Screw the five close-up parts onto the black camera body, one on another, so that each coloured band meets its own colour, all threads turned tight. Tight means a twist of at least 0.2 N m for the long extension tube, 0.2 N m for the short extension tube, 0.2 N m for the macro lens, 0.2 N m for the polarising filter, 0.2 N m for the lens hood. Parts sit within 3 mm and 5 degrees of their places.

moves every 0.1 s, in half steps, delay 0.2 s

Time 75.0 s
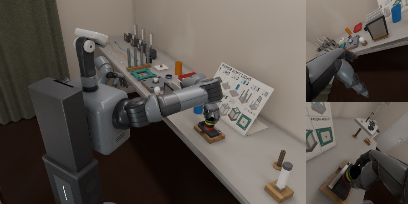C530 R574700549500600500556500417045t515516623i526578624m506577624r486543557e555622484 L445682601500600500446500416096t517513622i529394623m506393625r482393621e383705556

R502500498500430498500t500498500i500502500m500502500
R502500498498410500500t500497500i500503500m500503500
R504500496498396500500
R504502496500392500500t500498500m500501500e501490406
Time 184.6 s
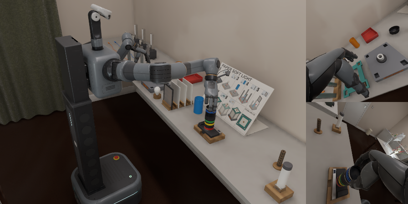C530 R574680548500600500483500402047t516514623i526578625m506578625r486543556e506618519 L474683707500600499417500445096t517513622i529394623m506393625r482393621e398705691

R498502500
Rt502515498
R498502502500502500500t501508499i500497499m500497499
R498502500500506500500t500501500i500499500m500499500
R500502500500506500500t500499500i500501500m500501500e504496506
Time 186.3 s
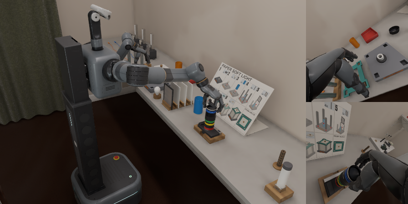C530 R574681548499600499596501471058t517509623i527583625m506583625r487541564e476613502 L473683707500600499417500445096t517513622i529394623m506393625r482393621e399705691

R500498498502420500500
R502498498502426500500r500500501
R502498500500426498500
R500500502500424498500
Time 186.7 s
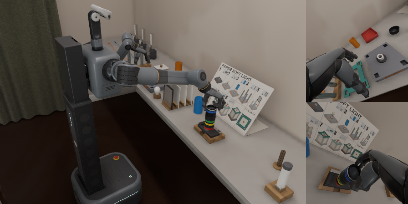C530 R574681548499600500596501528057t517510623i527583625m506583625r487540566e471613501 L473683707500600499417500445096t517513622i529394623m506393625r482393621e399705691

R500500502500420500500
R500500502500416500500
R500498504500404500500
R500498504500394498500
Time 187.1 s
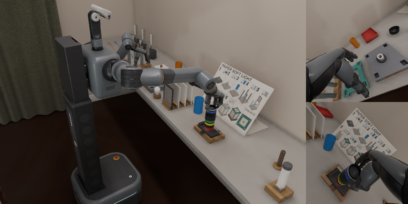C530 R574681547500600499559501580057t517510623i527583625m506583625r487540567e480617503 L473682707500600499417500445096t517513622i529394623m506393625r482393621e398705691

R500498502500390498500
R500498500500390500500
R498500500498390500500
R498502500498390500500
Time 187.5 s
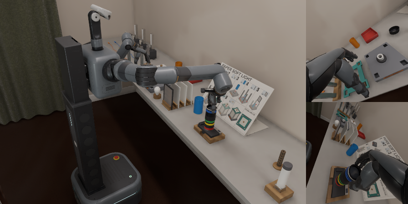C530 R574680547501600500484500599057t517510623i527584625m506583625r487540567e499616514 L473682707500600500417500445096t517513622i529394623m506393625r482393621e398705691

R498502500496390500500e566504572
R498502500496394500500
R498500500496404500500e532496549
R498502498496420500500
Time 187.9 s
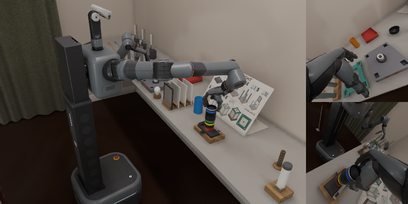C530 R574680548501600501416500555057t517510623i527584625m506583625r487540567e513617528 L474683707500600500417500445096t517513622i529394623m506393625r482393621e398705691

R500500498496454500500
hold
hold
R498500498500500500500
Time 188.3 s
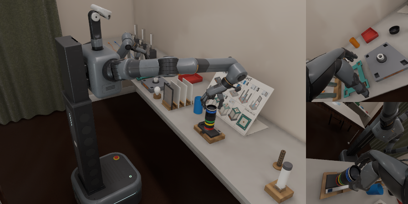C530 R574680548500600501401500511057t517510623i527584625m506583625r487540567e515616532 L473683707500600499417500445096t517513622i529394623m506393625r482393621e398705691

hold
hold
R500500500t500504500i500496500m500497500
Rt500505500i500495500m500495500
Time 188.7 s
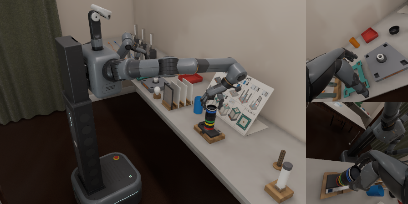C530 R574680547500600500401500511057t517510623i527584625m506583625r487540567e515616532 L473683707500600499417500445096t517513622i529394623m506393625r482393621e398705691

Rt500505500i500495500m500495500
Rt500504500i500495500m500495500
Rt500499500i500499500m500499500
Rt501509499i500496500m500496499r500500499
Rt501518497i499492499m500492498r500500497
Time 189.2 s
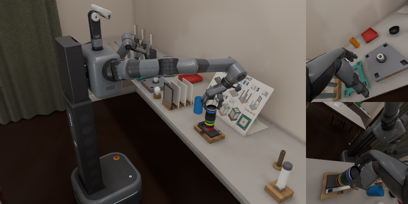C530 R574681547500600500401500511048t517515623i526579625m506579625r487540566e515616532 L473683707500600499417500445096t517513622i529394623m506393625r482393621e398705691

Rt502524495i499489498m500489497
R500500500500508500500t502522496i499489498m500489497r500500497
R500500500500534500500t502523496i499487498m500487497r500500497
R500498500500564500500r500500497
R502498500500586500500r500500497
R502500500502598500500r500500497e464492453
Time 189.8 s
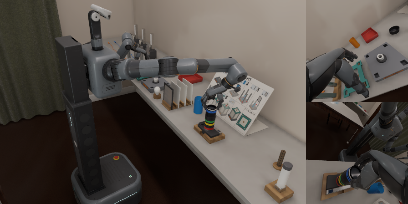C530 R574681547500600500404500528046t516516623i526578624m506579624r487540562e514617530 L473683707500600499417500445096t517513622i529394623m506393625r482393621e398705691

R500500500502602502500
R500500498502602502500r500501497
R502502498502604500500
R502502498502604500500
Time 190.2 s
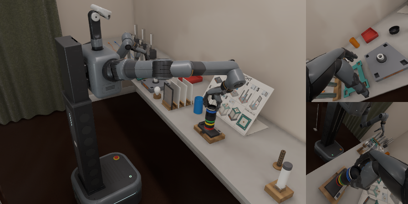C530 R574681548500600499440501580046t516517623i526578624m506579624r487540559e507615521 L473683707500600499417500445096t517513622i529394623m506393625r482393621e398705691

R502502496502604502500m500486497r500501499
R502504496502602502500e412512449
R502506496500598500500
R502506496500594500500
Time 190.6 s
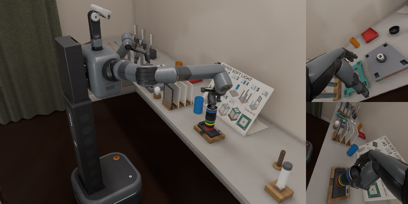C530 R573680548499600499525501597046t517517623i526579624m506579625r487542557e485617505 L473682707500600499417500445096t517513622i529394623m506393625r482393621e398705691

R504506494498586500500e448488486
R504506494498578500500
R502506496500574498500
R502506496500574498500
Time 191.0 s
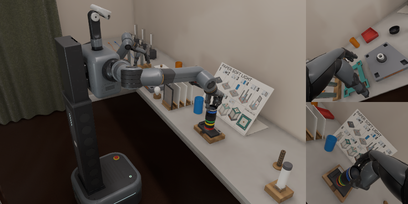C530 R574680548499600500575501566046t517516623i526579624m506578625r487542557e475616501 L473683707500600499417500445096t517513622i529394623m506393625r482393621e398705691

R502506496498576500500e500492502
R502506496498582500500
R502506496500592500500
R500506494498600500500
